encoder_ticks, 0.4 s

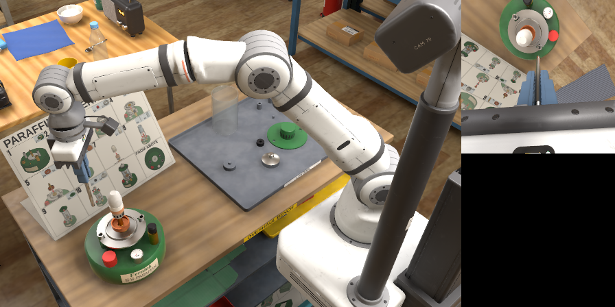R joints -54 37 65 0 79 5, 435 515 322, -1 -1 -100, -75 66 0, 7. Torso joints 559. Base. Camera -320 721 1074, 56 -45 -69, -63 -78 0
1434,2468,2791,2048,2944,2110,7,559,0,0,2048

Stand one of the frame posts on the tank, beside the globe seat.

1431,2499,2879,2049,2821,2112,0,559,0,0,2048
